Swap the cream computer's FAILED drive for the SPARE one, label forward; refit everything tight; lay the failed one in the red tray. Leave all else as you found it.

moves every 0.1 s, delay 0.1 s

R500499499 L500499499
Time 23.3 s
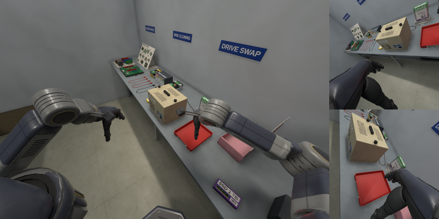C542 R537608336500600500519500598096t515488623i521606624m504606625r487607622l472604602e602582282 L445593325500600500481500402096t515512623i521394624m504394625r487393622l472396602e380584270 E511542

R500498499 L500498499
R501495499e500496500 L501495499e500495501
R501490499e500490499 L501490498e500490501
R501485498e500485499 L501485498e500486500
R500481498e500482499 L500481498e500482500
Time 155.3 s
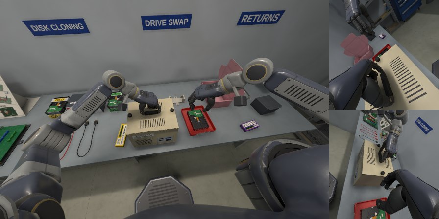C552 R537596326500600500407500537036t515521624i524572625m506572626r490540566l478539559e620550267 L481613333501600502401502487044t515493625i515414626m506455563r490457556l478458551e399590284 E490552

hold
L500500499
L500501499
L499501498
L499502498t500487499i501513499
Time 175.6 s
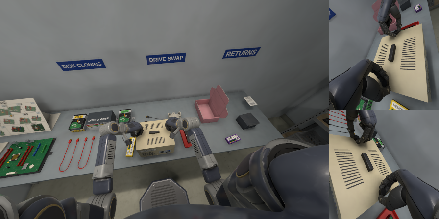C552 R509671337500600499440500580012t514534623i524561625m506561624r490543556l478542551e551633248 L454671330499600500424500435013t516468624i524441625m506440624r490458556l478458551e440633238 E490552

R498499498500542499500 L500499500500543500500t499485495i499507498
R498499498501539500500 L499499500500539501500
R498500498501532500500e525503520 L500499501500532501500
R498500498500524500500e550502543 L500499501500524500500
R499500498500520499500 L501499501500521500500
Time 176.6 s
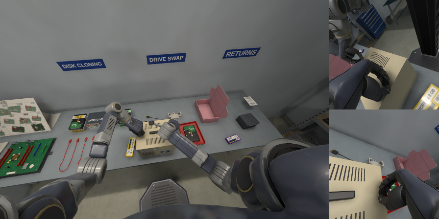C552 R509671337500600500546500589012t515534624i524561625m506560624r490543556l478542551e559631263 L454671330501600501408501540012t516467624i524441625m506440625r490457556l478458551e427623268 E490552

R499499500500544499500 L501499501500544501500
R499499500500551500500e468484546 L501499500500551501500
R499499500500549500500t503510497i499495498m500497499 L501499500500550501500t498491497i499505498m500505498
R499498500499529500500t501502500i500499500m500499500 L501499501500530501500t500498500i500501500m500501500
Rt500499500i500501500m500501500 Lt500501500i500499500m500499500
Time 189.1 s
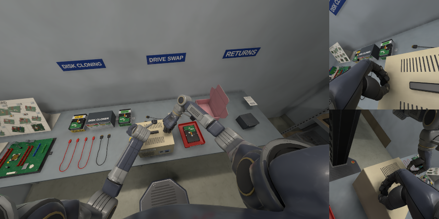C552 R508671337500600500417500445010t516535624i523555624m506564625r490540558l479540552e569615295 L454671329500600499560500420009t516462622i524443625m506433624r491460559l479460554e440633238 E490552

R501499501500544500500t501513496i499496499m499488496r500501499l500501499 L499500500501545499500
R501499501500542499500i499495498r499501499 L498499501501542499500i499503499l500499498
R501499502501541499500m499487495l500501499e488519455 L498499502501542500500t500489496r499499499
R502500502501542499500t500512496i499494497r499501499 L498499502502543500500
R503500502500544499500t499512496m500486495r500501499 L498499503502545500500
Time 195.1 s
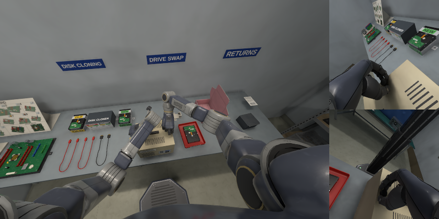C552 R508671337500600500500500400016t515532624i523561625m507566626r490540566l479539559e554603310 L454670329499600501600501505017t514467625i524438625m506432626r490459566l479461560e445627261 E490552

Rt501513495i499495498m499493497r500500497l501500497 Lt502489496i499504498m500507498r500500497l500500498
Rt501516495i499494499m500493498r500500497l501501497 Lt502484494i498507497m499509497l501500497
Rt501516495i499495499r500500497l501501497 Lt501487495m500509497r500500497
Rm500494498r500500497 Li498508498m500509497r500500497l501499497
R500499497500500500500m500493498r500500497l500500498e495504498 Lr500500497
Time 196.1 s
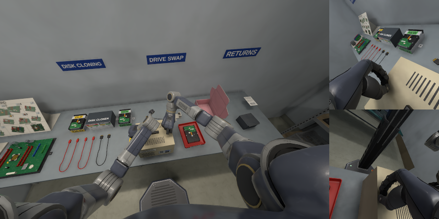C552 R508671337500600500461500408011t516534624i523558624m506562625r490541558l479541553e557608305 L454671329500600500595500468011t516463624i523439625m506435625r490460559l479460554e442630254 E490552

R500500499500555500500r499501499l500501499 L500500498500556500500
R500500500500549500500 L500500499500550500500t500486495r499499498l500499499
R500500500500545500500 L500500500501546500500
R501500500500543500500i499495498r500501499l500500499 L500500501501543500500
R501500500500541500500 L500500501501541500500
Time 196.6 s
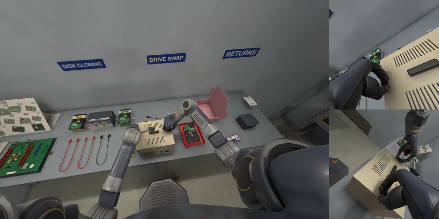C552 R508671337500600500402500479011t515535624i523558625m507563625r490542557l478542552e568623283 L454671329500600499527499404011t515463624i523440625m506435625r490458556l478459552e443633230 E490552

R501500500501540500500m499491497r500501499 L500500501501541500500i500505498m500506498r500499499l500499499
R501500501501542499500 L500500502501543499500
R502500501500544499500 L500500502501545499500
R503500501500546500500 L501500502501546500500i499503499
R503500501500547499500 L501500503500547500500
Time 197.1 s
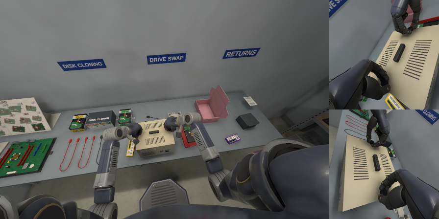C552 R508671338500600500417500556011t516535624i523559625m506564625r490543556l478542551e557633257 L453671329499600500449500414011t517465624i524441624m506437625r490457556l478458551e443633232 E490552

R503500501500546499500t501512496i499493498m500490496 L502500503500547499500e474495540
R504500500500543499500 L502500503500544499500t497484494m500503498
R504500500500541499500 L502500503500541500500t495484494i500503499m500502499
R504500500499540499500t499511496i499492497 L503499503500540500500t494484494
R505501499499539499500 L504499503501540500500
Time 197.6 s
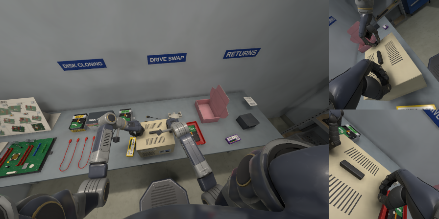C552 R508670338499600500485500599011t517536624i524560625m507564625r490543556l478542551e549633243 L453671329499600500402499479011t519465624i524440625m506437624r490457556l478458551e433630251 E490552

R505501499499539499500 L504499503501540500500t493484494
R505501498499540499500 L504499502500540500500
R506501498499545499500 L505499502500545500500
R506500498499551499500 L506499502500551500500t493484494
R505500498498556498500 L506499502500555500500
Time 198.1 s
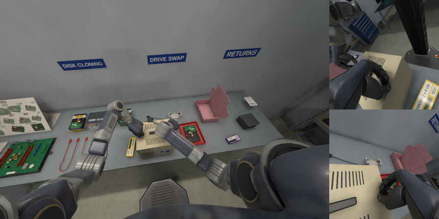C552 R508671338498600501560500580011t518535624i524559625m507563625r490543556l478542551e557631265 L453671329499600501417499556011t518465624i524440625m506437624r490457556l478458551e426620270 E490552

R504500497498558499500t496512496i498494498m499493497 L506499501500557500500t494486495
R503499496498541499500t498506498i499498499m500498499 L506499500499541500500t497494498i500502499m500502499
R503499495498517499500t501501500i500501500m500501500 L506499499499517500500t501501500i500501500m500501500
Rt501499500i501503500m501502500 Lt500503500i500499500m500499500
Rt501498500i501504500m500504500 L505499498t499504500i499498500m500498500
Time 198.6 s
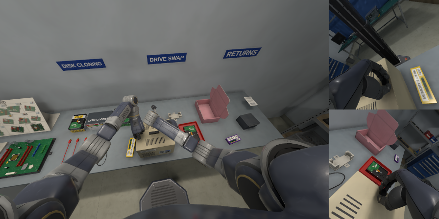C552 R508671337500600501597500523014t519532624i524559624m506562624r490543556l478542551e544625283 L453671329500600500471500596013t520465624i525438625m506435625r490457556l478458551e430610284 E490552

Rt499498499i500504500 Lt498503500i499498500m500497500
Rm500502500 Li499498500m500500499
Lm500501500
Lt499500500m500502500
R501499499500482500500t498502500 L500499499501483500500
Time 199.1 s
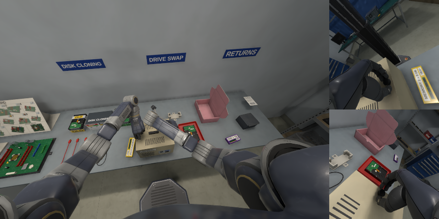C552 R507671337500600500597500523021t519528624i524563625m507566624r490543556l478542551e543625284 L454671329500600500471500596019t519469624i524435625m506434624r490457556l478458551e429610285 E490552

R501500499500458500500 L500500498501458500500t499501500
R501500497500447500500 L500500497500446500500
R501500496500445500500e528514449 L501500497500445500500i501500500
R501500497500448500500 L501500497500449500500t501499500
R500500498500455500500 L500500498500455500500i500501500
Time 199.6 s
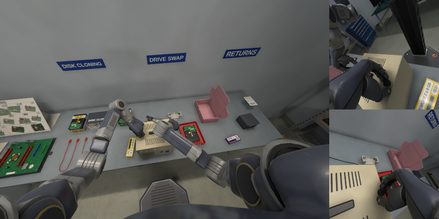C552 R508671337500600499551501586020t518530624i524564625m507566624r490543556l478542551e555631268 L453671330500600501411499545021t517471624i524435625m506435624r490457556l478458551e426619272 E490552

R499499498501459500500 L500500498500460500500
R499499499501460500500t501500500 L501500498500461500500t502496499
R500499499501460500500i500498500 L501500498500461500500
R501499499501460501500i500498500 L501500498500461500500t503495499
R501500499500459501500i500497500 L502500498500459500500t503495499i500499500
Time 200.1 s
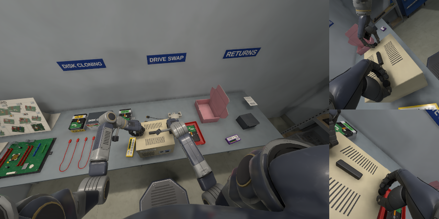C552 R508671337501600499476501597020t518530624i524565625m507566624r490543556l478542551e549633243 L453671330500600500405500470020t518471624i524436625m506435624r490457556l478458551e432630252 E490552

R502500500500456501500 L503500498500456500500
R502500500500454501500 L503500499501454501500
R502500499500453501500i500498499 L503500499501454501500t501495499
R502500499500454500500i500498499 L503500499500454500500
R501500499500455500500e533489549 L503500499500456500500
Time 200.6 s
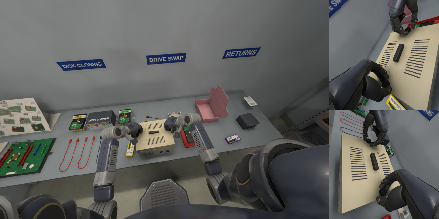C552 R508671337500600500411500546020t518530624i525564625m507566625r490543556l478542551e555633254 L453671329500600500460500409019t519469624i524435625m506435624r490457556l478458551e442633232 E490552

R501500499500457500500 L502500499501458501500
R502500500499459500500m500499500 L501500499501459501500
R500500499499458500500i499500500 L501500500500458500500t500499500
R500500499500457500500 L500500500500457500500t499501500
R500500499500456500500 L500500499500456501500t499503501
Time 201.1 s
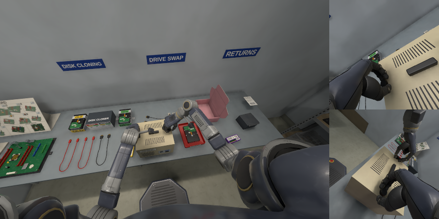C552 R508671337500600500405500468019t519530624i524563625m507566625r490543556l478542551e567625280 L454671329500600500538500407016t520466623i524436625m506435625r490457556l478458551e443633228 E490552

R500499499500452500500i500501500 L500500499500452500500
R500499499500448500500t496499501i500501501m500500501r500498505l501498504 L499500499500447500500t496502501m500499501r500502505l501502504e494492557
R499499499500444499500t496503501i500497501m500501501r500498510l501497509 L500500499500443500500t497497500i500503500r500502511l501503509
R499499500500443500500 L500500500500442500500r500502510
R499499500500460500500t499503500i500497500m500499500 L501500499500459500500i500504500
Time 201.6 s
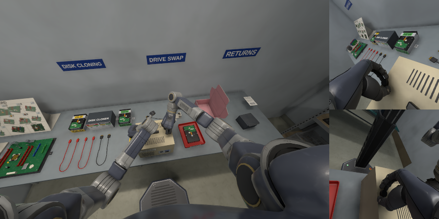C552 R508671337500600500474500403019t515530625i524563626m507566626r490540563l479539557e558610304 L454671329499600501598501479018t515467624i524436625m506433626r490460563l479461557e440630253 E490552

R500499499500483500500t500507498i499498499m499495499r500500501l500501501 L501500498499483499500t500499500i500504500
Rt501513495i499495498m499492497r500500497l501501498 L501500497499496499500t500498499i499501500m500504499
Rt501517494i499493497m499491497 L501500497t501492498i499503499m500507498r500500497l500500498
R500499497500501500500m500493497r500500497l501500497 L501500498500501500500t501485495i498506498m500509497
R500499497500518500500t501517494m500493497r500500497e510504496 L500500498500518499500i498507497m500509496r500500497l501500497
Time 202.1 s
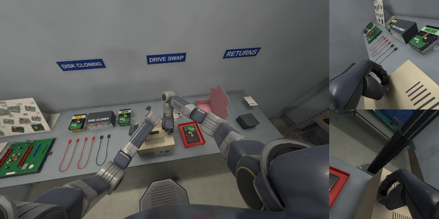C552 R508671337500600500500500400012t516533624i523558624m506563625r490541563l479540557e552605308 L454670329499600501600501506013t516464624i524438625m506434626r490460565l479461559e444627262 E490552

R499500497500542500500i499496499l500500498 L499501497500542499500t501486495i498508497m499510496r500500497l501499497
R500499497500555500500m500492497r500500497l500500498 L499500497500555499500r500500497
R500499497500557500500l500500498 L500500497500557500500t500486495m500508497l501500498
R499499498500553500500t501516495r500501497l500501498e523528457 L500500498500554500500i499507498r500500497l500500498
R499499499501548500500 L500500499501549500500
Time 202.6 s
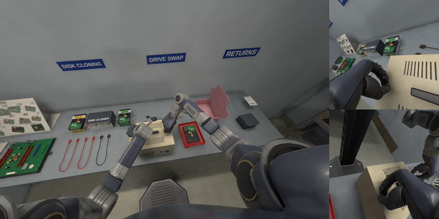C552 R508671337500600500426500433011t515534624i523558624m506563625r490540560l479540554e563615297 L453671329500600499572499430011t517463624i523439625m506435625r490460561l479460555e439633242 E490552

R500499499501545500500r500501498l500501498 L500500499501545500500t499486495r500499497l500500498
R500499500500543500500 L500500500501543500500
R500500500500541500500r500501498l500501498 L500500501501542500500r500499498l500499498
R500500500501541500500 L500500501501541500500
R501500500501542500500 L499500501501543499500
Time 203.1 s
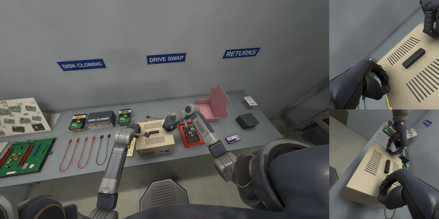C552 R508671338500600500400500510011t516535624i523559625m506564625r490542557l478541552e565628272 L453671329499600499497499400011t516464624i523440624m506436625r490459557l479460552e444633227 E490552

R501500500500544500500 L499500501501545499500i500504499m500506498r500499499l500499499
R501500501500545499500 L500500502501546500500
R502500501500546499500 L501500502501547500500
R502500500500547499500 L501500502500547500500t498484494r499498499
R503500500500544499500 L502500503500545500500
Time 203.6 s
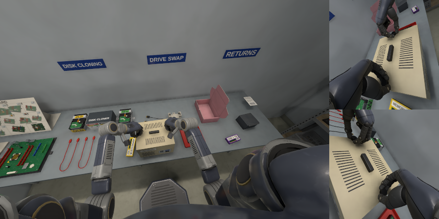C552 R508671338500600500442500581011t516536624i524559625m506564625r490542556l478542551e551633248 L453671329500600500423500436011t517465624i524441625m506437625r490458556l478458551e440633239 E490552

R503500500500541500500t500513495i499493498m500490496r499501500 L502500503500542500500
R503500500500539500500 L503499502500540500500
R503500499499539499500 L503499502500539500500t495484494m500504499
R504500499499540499500e524499548 L503499502500539500500
R504501499499540499500 L504499502500540500500
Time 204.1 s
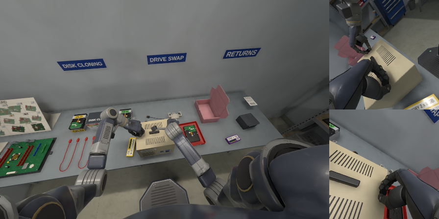C552 R507671338499600500515500599011t516536624i524559625m507565625r490543556l478542551e552633248 L453671329500600500400500509011t518465624i524440625m506437625r490457556l478458551e429627258 E490552

R505501499499545499500 L504499502500545500500
R505500499499551499500 L504499502500551500500
R505500499499556499500 L505499501500555500500t494484494
R505499498498558499500t499513496i498495498m499492497 L505499501500557500500t494486495
R504499496498541499500t500507498i499498499m500497499 L505499500500542501500t497494498i500502499m500502499e510479527
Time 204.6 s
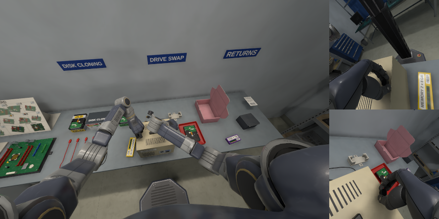C552 R508671338499600502588500548011t516534624i524558625m507563625r489543556l478542551e551628278 L453671329500600501447500585011t518465624i524440625m506437625r490457556l478458551e427615279 E490552

R503499495498518499500t501501500i500501500m500501500 L505499499500518501500t500501500i500501500m500501500
Rt502499500i501503501m500502500 Lt500503500i500499500m500499500
Rt502498500i500504501m500503500 Lt499504500i499498500m500498500
Rt501497500i500504500m500505500 Lt499504500i499497500m500496500
Rt500498499m500502500 Lm500498500
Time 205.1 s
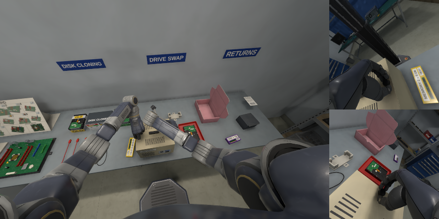C552 R507671337500600501597500523018t516531625i525562626m507566625r489543556l478542551e543625284 L453671329500600501471500596018t519469624i524437625m507435625r490457556l478458551e428610285 E490552

Ri500502499m500499500 Li500498500
R500499500500499500500m500498500
R501499499500483500500 L500500499500484500500
R502500499500461500500e527510481 L500500498500461500500
R501501498500449500500 L500500497500448500500m500501500
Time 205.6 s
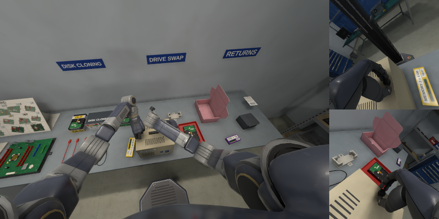C552 R508671337500600500591500541021t516529624i525564625m507566625r489543556l478542551e545626282 L454671329500600500455500589021t518470624i524435625m507433625r490457556l478458551e428610283 E490552

R501500497500446500500 L500500497500445500500i500501500
R501500496500450500500 L500500498500450500500
R500500497500456500500t499500501 L500499498500456500500t500499500
R499500499500460500500t499499501i500501501r500499502l500499501 L500499499500460500500
R499500500501461500500 L501500499500462500500t501498500
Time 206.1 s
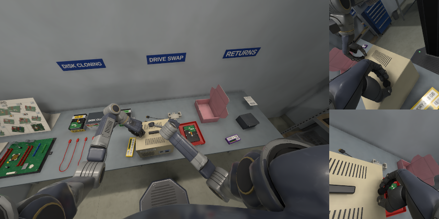C552 R507671337500600499523501597022t516529624i525566625m507566625r489543556l478542551e555633257 L453670329500600500401500517022t518472624i524436625m507434625r490457556l478458551e425624264 E490552

R501499500501462501500 L501500498500462500500t501497499i500499500
R502500499500462501500r500500501l501500501 L501500498501462500500
R502500499501460500500r500500502l501500502 L502500498500460501500t501497499
R502500500501457500500i499500500r500498503l501499504 L502500499500458501500
R502500500500454500500r500499503 L502500499500455500500t501497500m500499500
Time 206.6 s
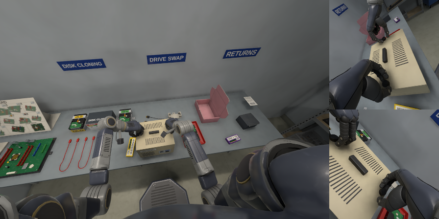C552 R508670337500600500451500587023t516528625i525566626m507566625r490542559l478541553e548633243 L453671329500600500416500445021t518470624i524435625m507434625r490457556l478458551e435632245 E490552

R501500500500451500500l500500502 L502500499500451500500
R501500499500450501500r500500502l500500501 L502500499500451501500
R501500499500453501500r500500502l500500502 L502500499500455501500
R501500499500456500500t499503500i500497500m499498500r500499504l501499504 L502500499500457501500t497500500i500501500m500502500r500503507l501502506
R500499499500457500500t499505500i500494500m499495500 L501501499500458501500t497502500i500504500m500504500r500503510l501503509
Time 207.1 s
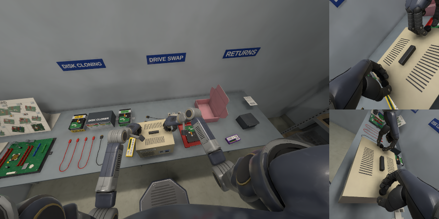C552 R508671338500600500401500517023t516528625i524566626m507566625r490541563l478540557e561631264 L453670329500600499489500401019t519468624i524435625m507433625r490457556l478458551e444633228 E490552

R499500499499458500500t499505500m499500500 L500501499500458500500t497503500m500504500
R499500499499464500500t500501500i500498500m500499500r500500501 L499500499501463500500i500504500m500505500
R500499498500479500500t501504499i499498499m500498499r500501500l500500499 L499500499501478501500t499500500i499499500m500501500
R501499498t501510497i499495498m500495498r500500497l500500497 L500500498t500492499i499501500m499503499r500500499l500499499
Rt502516494i499491497m500493497l501500497 Lt501486496i499504498m499505497r500500497l501500497
